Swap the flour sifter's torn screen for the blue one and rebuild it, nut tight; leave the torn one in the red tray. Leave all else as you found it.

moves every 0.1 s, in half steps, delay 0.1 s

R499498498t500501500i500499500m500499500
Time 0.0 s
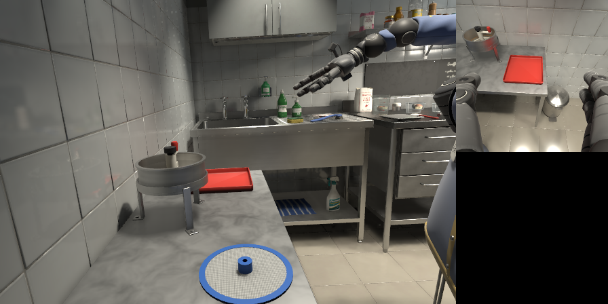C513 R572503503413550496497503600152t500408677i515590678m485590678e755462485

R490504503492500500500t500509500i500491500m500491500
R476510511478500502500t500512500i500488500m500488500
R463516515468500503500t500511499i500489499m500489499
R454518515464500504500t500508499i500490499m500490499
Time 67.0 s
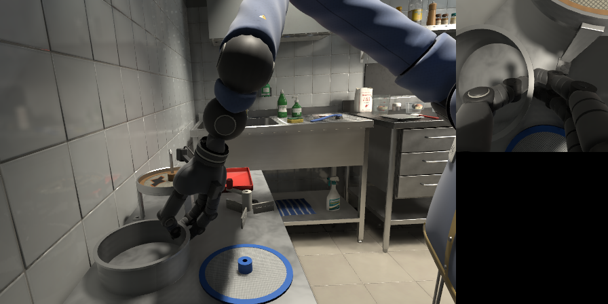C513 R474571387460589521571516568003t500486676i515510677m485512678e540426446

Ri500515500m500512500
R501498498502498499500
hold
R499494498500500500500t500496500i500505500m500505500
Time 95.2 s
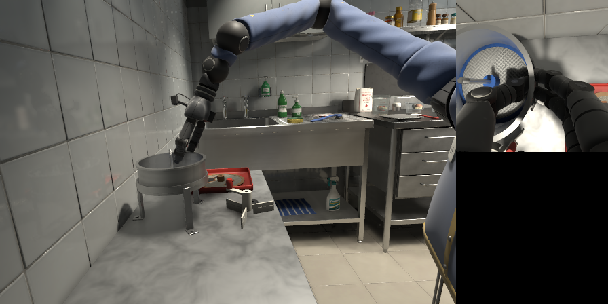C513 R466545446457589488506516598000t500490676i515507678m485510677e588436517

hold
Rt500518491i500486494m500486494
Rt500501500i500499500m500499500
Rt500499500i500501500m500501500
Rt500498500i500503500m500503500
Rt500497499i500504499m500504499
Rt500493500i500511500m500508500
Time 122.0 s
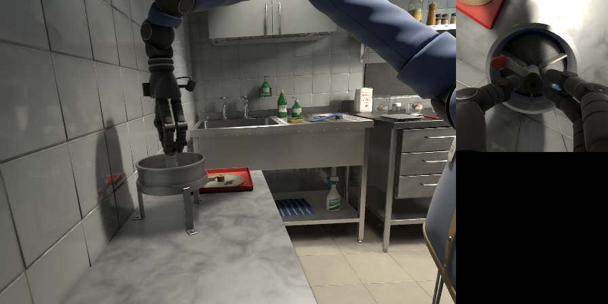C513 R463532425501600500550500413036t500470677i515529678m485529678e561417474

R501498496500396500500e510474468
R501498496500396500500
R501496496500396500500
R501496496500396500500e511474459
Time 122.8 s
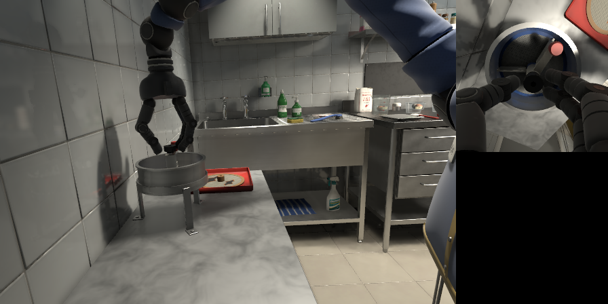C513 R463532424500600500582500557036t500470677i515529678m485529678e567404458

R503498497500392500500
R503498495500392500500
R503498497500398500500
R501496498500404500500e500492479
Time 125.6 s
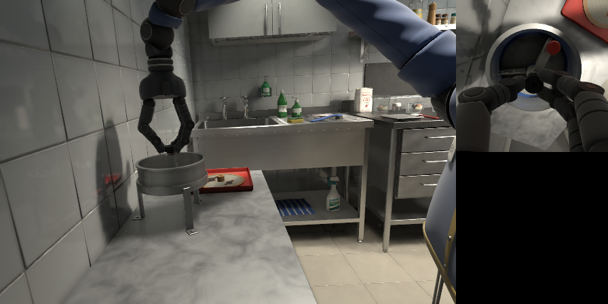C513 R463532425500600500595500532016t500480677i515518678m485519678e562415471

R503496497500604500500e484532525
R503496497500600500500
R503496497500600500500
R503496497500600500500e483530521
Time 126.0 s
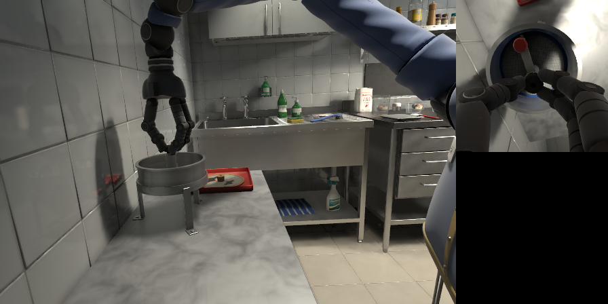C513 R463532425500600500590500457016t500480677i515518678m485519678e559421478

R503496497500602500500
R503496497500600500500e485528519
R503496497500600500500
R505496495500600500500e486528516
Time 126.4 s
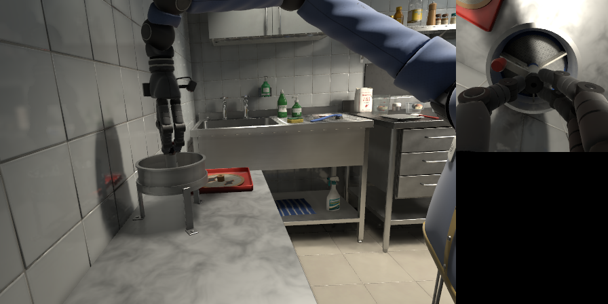C513 R463532426500600500536500407016t500480677i515518678m485519678e557427483

R503496495500598500500
R503496495500598500500
R503496495500596500500e489524512
R503496495500592500500
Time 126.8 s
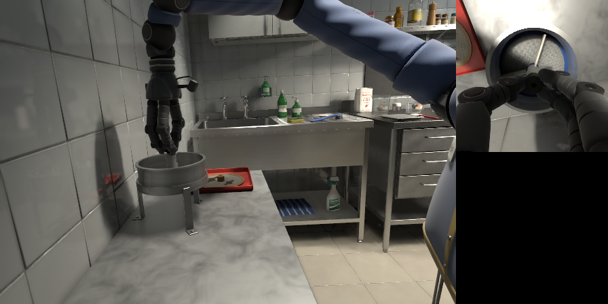C513 R464532425500600500464500407016t500480677i515518678m485519678e554433487

R503496495500590500500e498504499
R503496495500590500500e502494493
R502496493500594500500
R501496496500594500500e491514507
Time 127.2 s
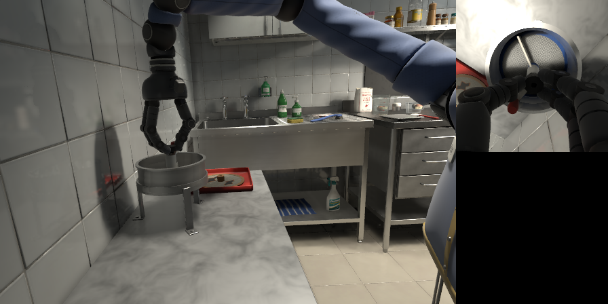C513 R464532425500600500413500450016t500480677i515518678m485519678e554434487

R501496496500592500500e496504501
R501496496500586500500
R501496496500558500500
R501496498500524500500
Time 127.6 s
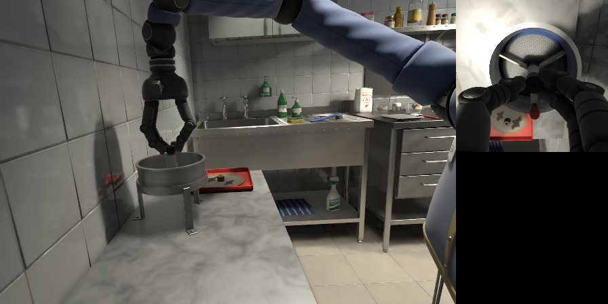C513 R464532425500600500401500513016t500480677i515518678m485519678e553436488

Rt500519492i500488495m500487495
Rt500514494i500491496m500490496
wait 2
Rm500490497
R499494498
hold
Rt500515494m500489496
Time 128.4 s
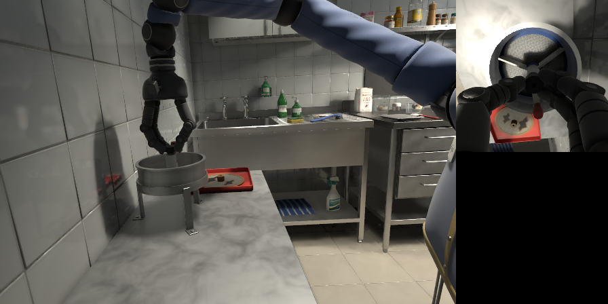C513 R464532425500600500402500518016t500480677i515518677m485519678e553437488

R501494498t500517493i500489496m500488496
Rt500519492i500487495m500486495
Rt500512495i500492497m500491497e501494496
Rt500502500i500499500m500499500e504486493
Rt500499500i500501500m500501500e506484490
Rt500497500i500503500m500503500e506484490
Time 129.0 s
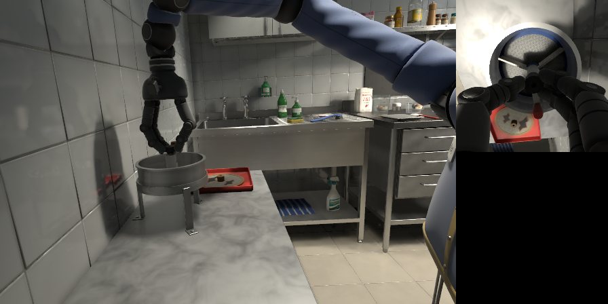C513 R464532425500600500402500518018t500479677i515519678m485520679e553435488

R501496498500492500500t500497499i500504499m500504499
R501496498500470500500t500494500i500506500m500506500e498504501
R501498498500448500500t500493500i500508500m500507500
R500498500500426500500i500505501m500505500
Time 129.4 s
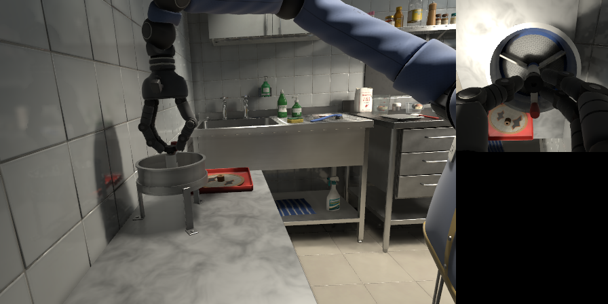C513 R464532425500600500400500503028t500474677i515524677m485525678e554433486

R500496500500410500500e507480488
R501498498500402500500
R501498498502400501500e508478483
R499498498501400502500
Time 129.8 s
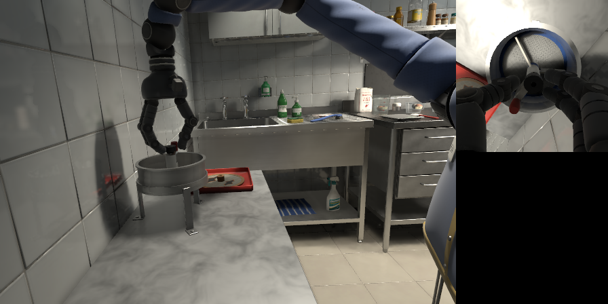C513 R464532425500600500420500440036t500470677i515528678m485529678e556429484

R499496498500400500500e509476481
R500498500502400499500
R501496496502402499500e507474475
R499498496500400500500
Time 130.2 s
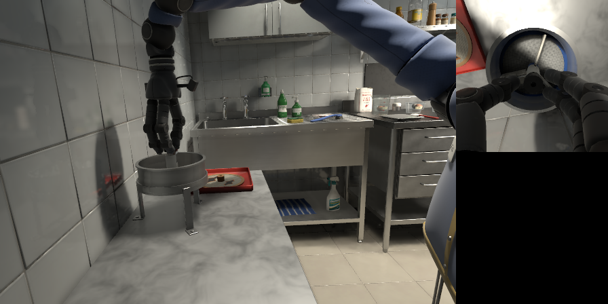C513 R464532425500600500473500404036t500470677i515528678m485529678e559423480

R499496496500400500500e510474476
R499498498500400500500
R499496496500400500500e510474470
R499498496500400500500
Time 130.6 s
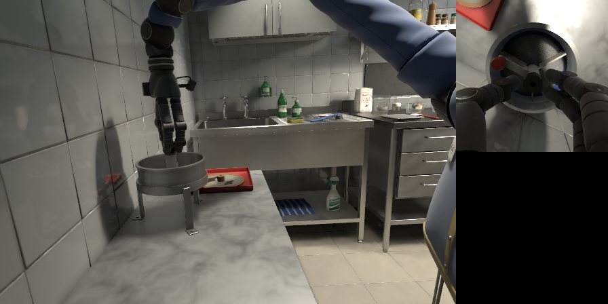C513 R463532425501600500554500416036t500470677i515528678m485529678e561417474

R501496496501398502500e512472468
R501496496501398502500
R501496496500396500500
R501498496500396500500e510476462
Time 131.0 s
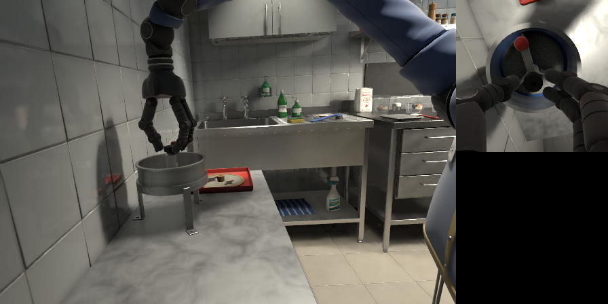C513 R463532425500600500595500469036t500470677i515528678m485529678e564411467

R501498498500394500500
R503496495501396502500
R503496495501394502500
R503496497500390500500e509474452
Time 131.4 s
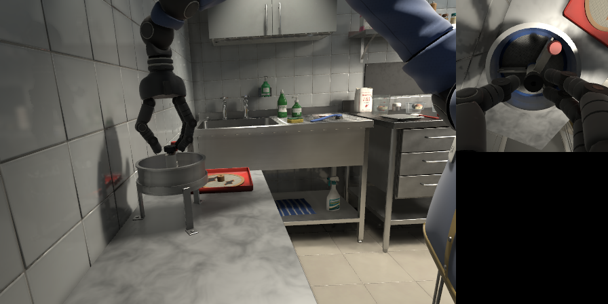C513 R463532424500600500584500554036t500470677i515528678m485529678e567405458

R503498497500390500500
R503496495500390500500
R503498497500394500500
R501498498501400502500e502492477
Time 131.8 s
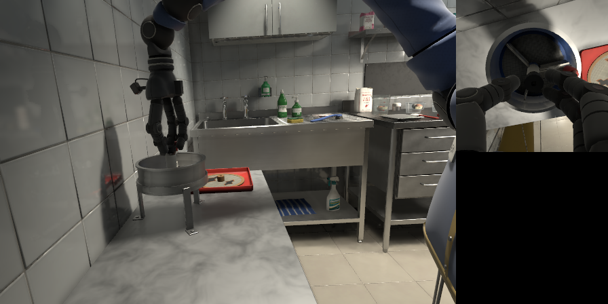C513 R464532424501600500518500598036t500470677i515528678m485529678e570399448

R502498499501404502500e497500497
R502496499500404500500e497504503
R503496497500414500500e495504504
R503498497500448500500
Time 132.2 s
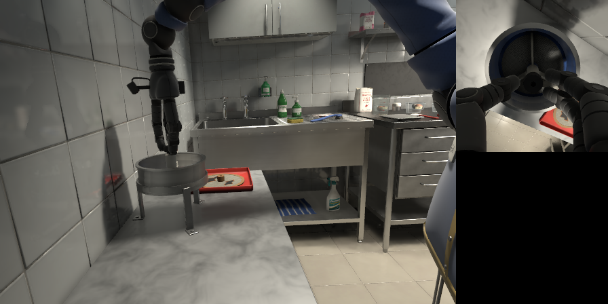C513 R464532425500600500449500586036t500470677i515528678m485529678e571397445

R501496498500482500500
hold
hold
hold
hold
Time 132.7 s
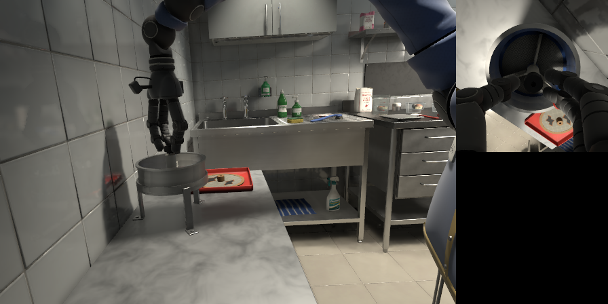C513 R464532425500600499437501577036t500470677i515528678m485529678e571397444

R501500496
hold
hold
hold
Rt500506500i500495500m500495500e493508510
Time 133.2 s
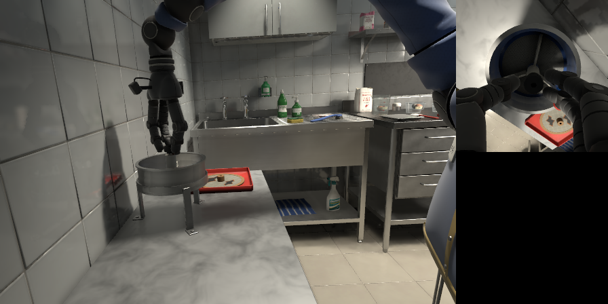C513 R464532424500600499437501577036t500470677i515528678m485529678e571397444

Rt500513500i500488500m500488500e491512519
Rt500513500i500488500m500488500e490514522
R501498498502504499500t500503499i500497499m500498499e490514524
R501498498502522499500t500507496i500496497m500495497e487520533
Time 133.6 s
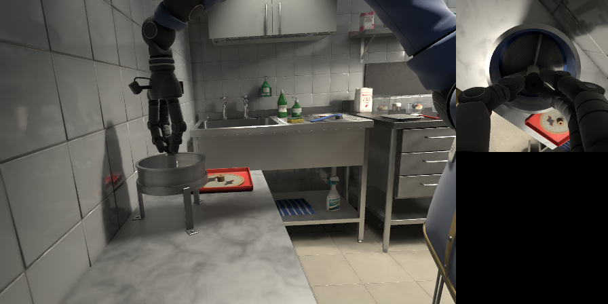C513 R464532424500600500437500578019t500479678i515519679m485521679e570398447

R501498498500546500500t500514493i500491495m500490495
R499498498500574500500t500513495i500491497
R499496496500594500500t500513494i500491497
R499496498500602500500t500515494i500490497m500490497
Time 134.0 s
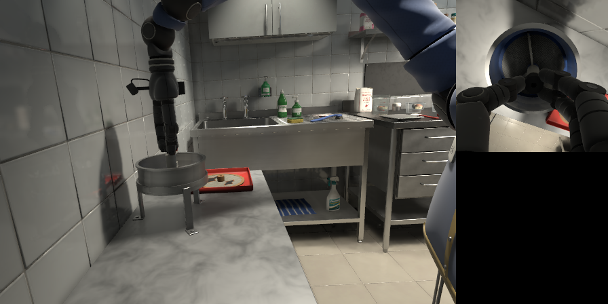C513 R464532424500600500474500597017t500480676i515519677m485520677e568402455

R499496498500604500500t500517493i500488496m500488496
R501496498500606500500
R501496498500606500500t500518493i500487496m500487496e481530535
R501496498500604500500
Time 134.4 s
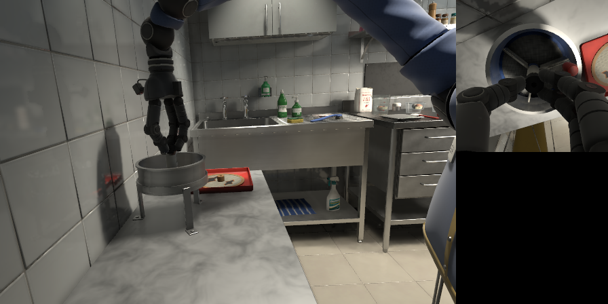C513 R463532424500600500550500587016t500480676i515518677m485519677e565409465

R501496498500604500500
R502498499500606500500
R504498499500606500500e480532526
R503498497500604500500
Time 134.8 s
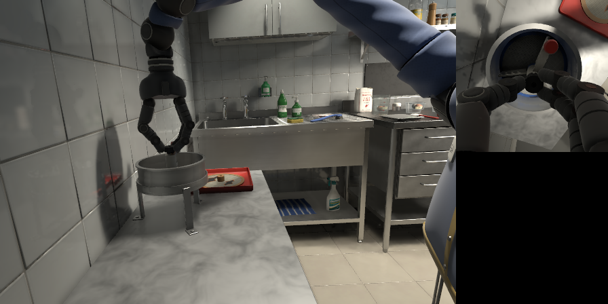C513 R463532425500600500597500525016t500480676i515518677m485519677e562416473

R503498497500600500500
R503498497499600498500
R503496497499600498500e483530519
R503498497500600500500
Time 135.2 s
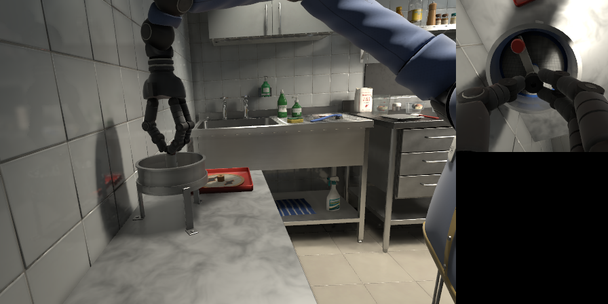C513 R463532425500600500587500451016t500480676i515518677m485519677e559422479

R505498496500600500500
R505498496500600500500e486530516
R503498495500600500500
R503498495500600500500
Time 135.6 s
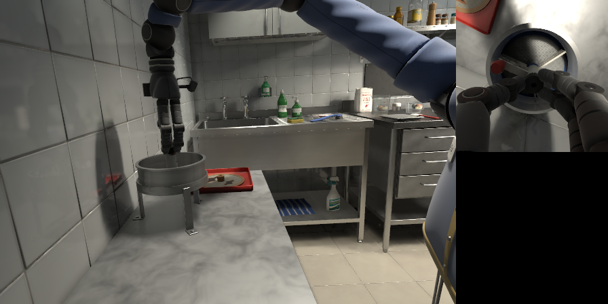C513 R463532426500600500531500405016t500480676i515518678m485519677e557428483

R503498495500600500500e485528515
R503498495500598500500
R503498495500596500500e487524512
R503498495500590500500
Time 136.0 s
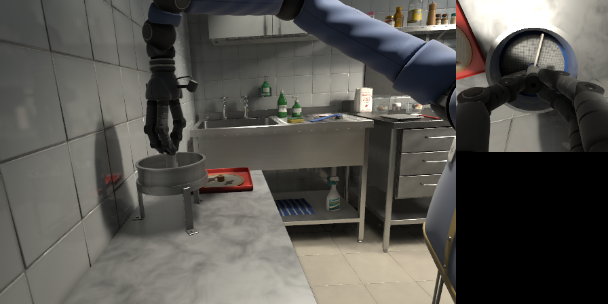C513 R464532425500600500459500409016t500480676i515518678m485519677e554433487

R503498495500588500500e499500498
R503498495500592500500e503494495
R502498493500596500500
R501498496498592501500e493512506
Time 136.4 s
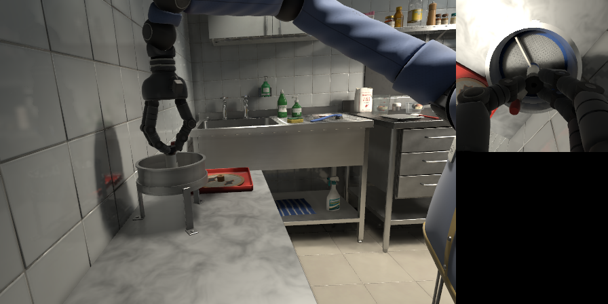C513 R464532425500600500410500455016t500480676i515518678m485519677e554434487

R501498496500590500500e497506503
R501498496500580500500
R501498496500548500500
hold
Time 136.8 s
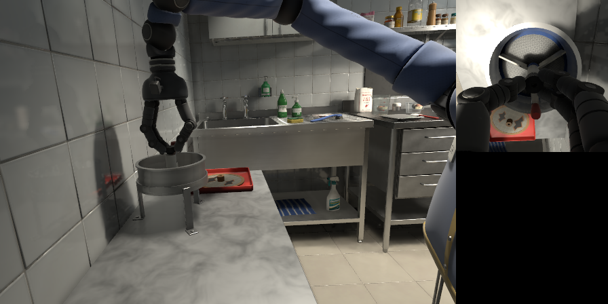C513 R464532425500600500401500511016t500480676i515518678m485519677e553436488

hold
Rt500512495i500492497m500493498
R501498498500500500500t500506498i500496499m500496499e503492495
Rt500499500i500499500m500499500e506484490
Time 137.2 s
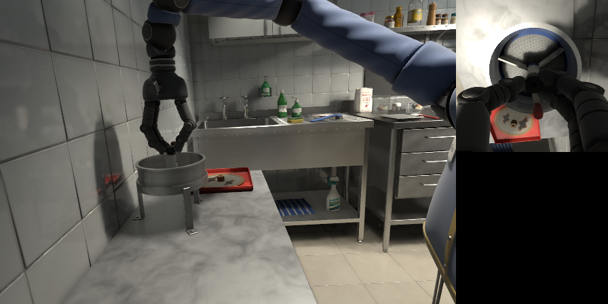C513 R464532425500600500402500518016t500480676i515518678m485519678e553437488

Rt500499500i500501500m500501500e506484490
R501498498500496500500t500498500i500503500m500502500
R501498498500478500500t500497500i500504500m500504500
R501498498500456500500t500492500i500509500m500508500
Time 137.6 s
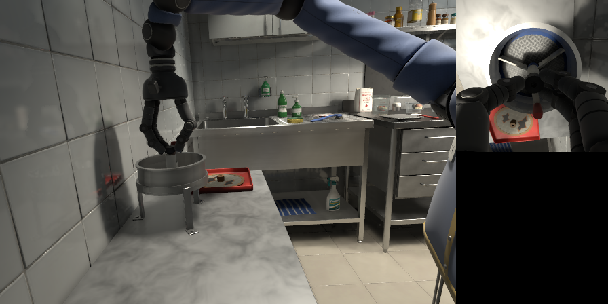C513 R464532425500600500401500515021t500477677i515521678m485521678e554433486

R501498498500430500500i500508500m500509500
R501496498500412500500i500505500m500505500
R499496498500404500500m500501500e506480486
R500498500502402499500
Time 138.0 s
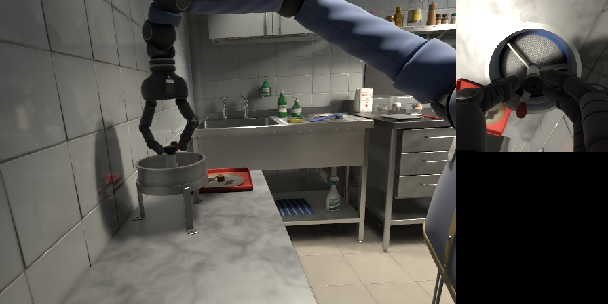C513 R464532425500600499408500461036t500470677i515528678m485529678e555431485

R501498498502400501500e510476483
R499498498500400500500
R500496500500400500500e509478481
R499496498500400500500
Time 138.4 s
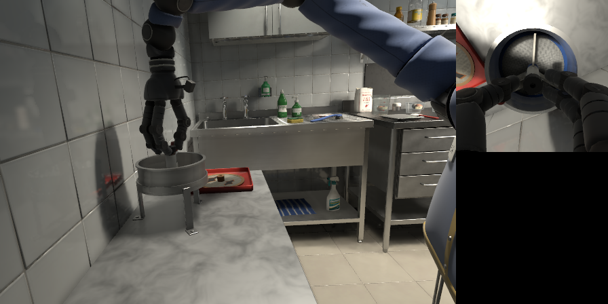C513 R464532425500600500451500413036t500470677i515528678m485529678e557426481

R499498498500400500500e510474476
R499498498500400500500
R499496496500400500500
R499496496501398502500e511474472
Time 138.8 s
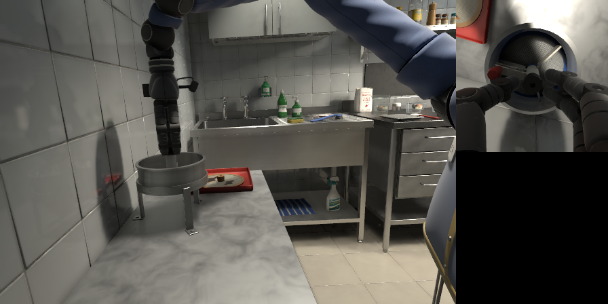C513 R464532425501600500532500405036t500470677i515528678m485529678e560420476

R499498496501400502500
R501496496500398500500
R501498498502396499500e509472464
R501496498501396502500
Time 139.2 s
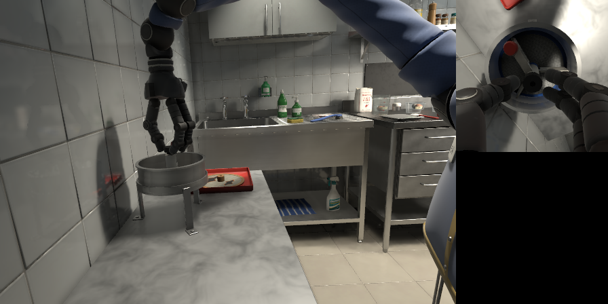C513 R463532425501600500589499454036t500470677i515528678m485529678e563414470

R500496494500396500500e510472464
R501496496500394500500
R501498496500396500500
R503498495501396502500e511476457
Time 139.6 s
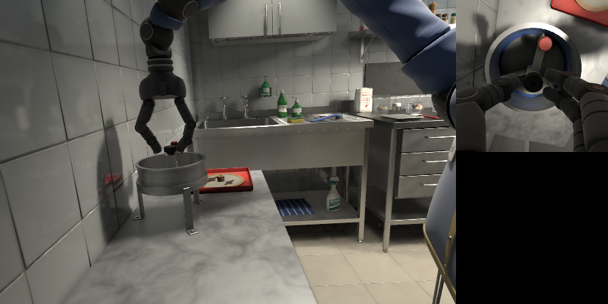C513 R463532424501600500595500530036t500470677i515528678m485529678e566407461

R503498495501392502500
R503496495500390500500
R503496497500390500500
R503498497500392500500
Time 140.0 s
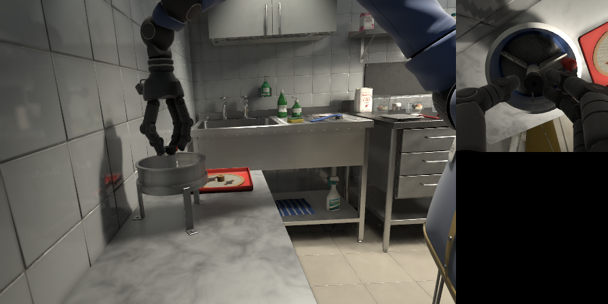C513 R463532424500600500543500590036t500470677i515528678m485529678e569401451

R504498499500398500500e503488468
R501496498500402500500e500496485
R502496499500406500500e496502501
R502498499500408500500e495504505
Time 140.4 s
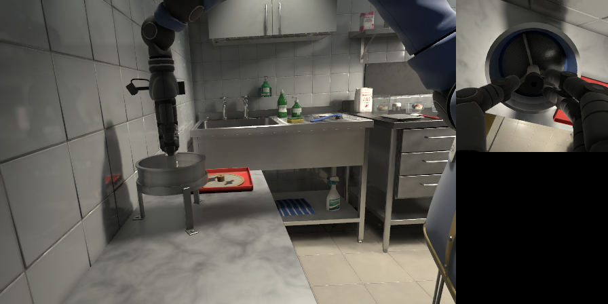C513 R464532424500600500469500595036t500470677i515528678m485529678e571398444

R501498498500438500500
R501498496501474502500
hold
hold
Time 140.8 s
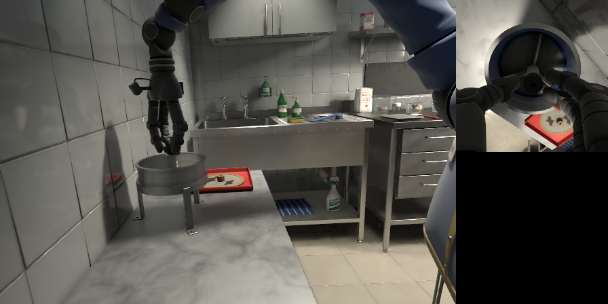C513 R464532424500600500436500577036t500470677i515528678m485529678e571397444

Rt500503500i500497500m500498500e492510515
Rt500511500i500489500m500489500e490514522
Rt500512500i500488500m500488500e490514522
R501498498500504500500t500510500i500493500m500489500e488514522
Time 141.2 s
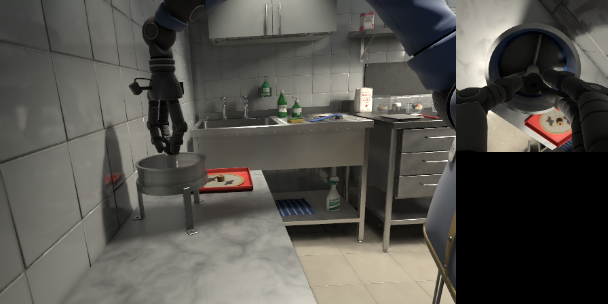C513 R464532424500600500437500577024t500476677i515522678m485523678e571398447

R501498498500522500500t500504498i500497499m500498499e485520534
R501498498500546500500t500511494i500493496m500493496
R501498498500574500500t500518491i500487494m500487494
R499496496500594500500
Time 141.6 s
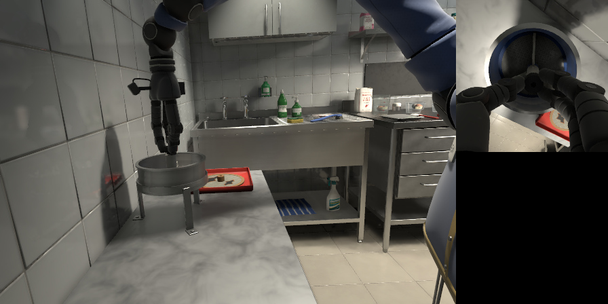C513 R464532424500600500457500590017t500479676i515519678m485519677e569401453

R499496496500604500500t500518492i500486495m500487495
R499496498500604500500t500518493
R499496498500604500500
R501496498500606500500
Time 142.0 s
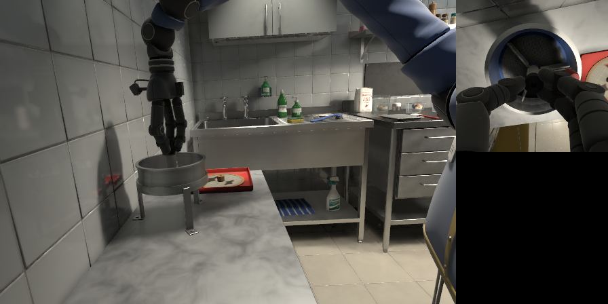C513 R463533424500600500532500595016t500480676i515518677m485519677e566407462

R501496498500604500500
R502496499500604500500e482532530
R503496497500604500500
R503496497500602500500
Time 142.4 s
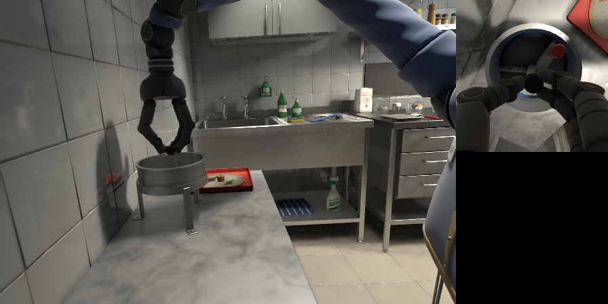C513 R463533425500600500590500544016t500480676i515518677m485519677e563414470

R504496499498600501500e481532528
R504496499500600500500
R503496497500600500500
R503496497499600498500e483534521
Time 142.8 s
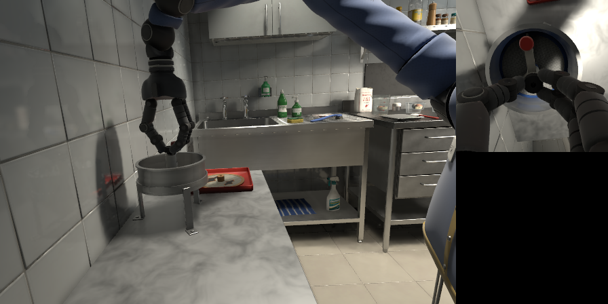C513 R463533425500600500596501471016t500479676i515517677m485518677e560420477

R503498497499600498500
R503496497500600500500e485530519
R505496496500600500500
R505496496500600500500
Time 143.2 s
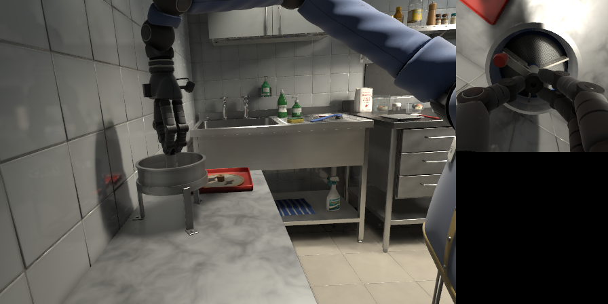C513 R463533425500600500550500413016t500479676i515517677m485518677e557426482

R505498496500600500500e486528516
R505496495500598500500
R505496495500598500500
R505498495500594500500e489524512
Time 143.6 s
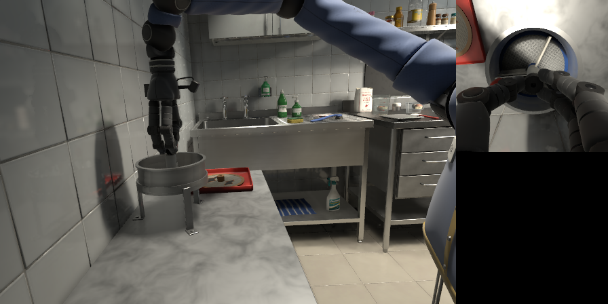C513 R464533425500600500486500401016t500480676i515518677m485518677e555432486

R505496495500590500500
R503496495500588500500e498500499
R503498495500590500500e501494496
R502496493500594500500
